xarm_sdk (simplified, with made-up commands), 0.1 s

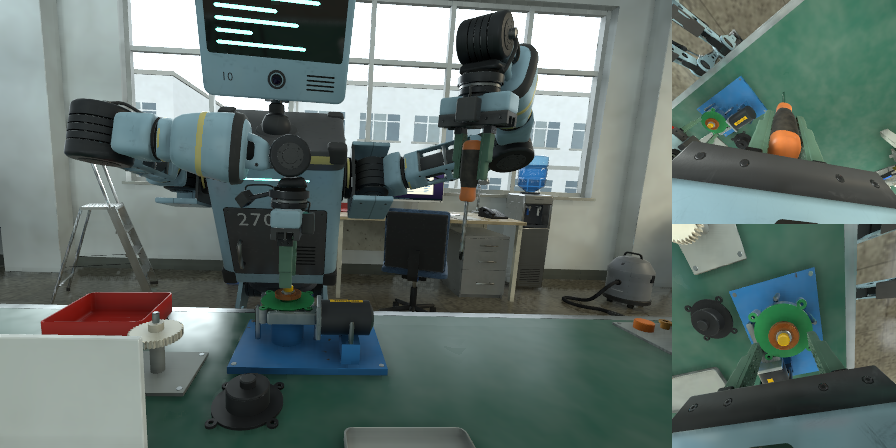R 401 58 135, 0 0 -100, -100 3 0, 64. L 430 362 329, -1 -1 -100, 72 69 -1, 29. Base. Camera 995 108 318, -99 5 -15, 5 100 4
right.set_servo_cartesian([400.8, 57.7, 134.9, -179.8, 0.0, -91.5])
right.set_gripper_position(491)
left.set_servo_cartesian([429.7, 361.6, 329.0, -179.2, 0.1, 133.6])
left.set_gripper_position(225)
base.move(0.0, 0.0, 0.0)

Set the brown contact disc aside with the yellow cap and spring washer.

right.set_servo_cartesian([400.8, 57.7, 114.9, -179.7, 0.1, -91.4])
right.set_gripper_position(451)
left.set_servo_cartesian([429.9, 361.6, 329.0, -179.2, 0.1, 133.6])
left.set_gripper_position(3)
base.move(-0.1, 0.2, 0.0)
